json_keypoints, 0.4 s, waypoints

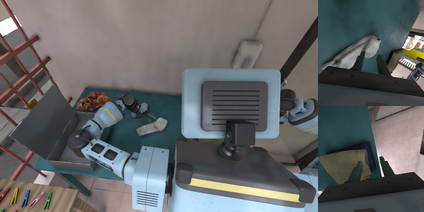R 428 -263 903, 0 0 -100, 2 -100 0, 49. L 485 319 791, 5 -69 -72, 4 -72 69, 35. Base. Camera -107 202 1569, 67 8 -74, 14 -99 2
{"right": {"points": [427.8, -263.9, 1023.1, 427.8, -228.8, 903.3, 428.8, -297.9, 903.0]}, "left": {"points": [479.0, 401.7, 878.0, 486.1, 299.1, 810.4, 483.8, 338.6, 772.5]}, "base": [0.0, 0.0, 0.000]}

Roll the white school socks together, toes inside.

{"right": {"points": [428.0, -264.1, 1023.0, 428.0, -229.0, 903.2, 429.1, -298.1, 902.9]}, "left": {"points": [475.6, 377.7, 911.9, 485.2, 289.1, 826.2, 479.8, 339.4, 794.3]}, "base": [-0.2, 0.2, 0.000]}
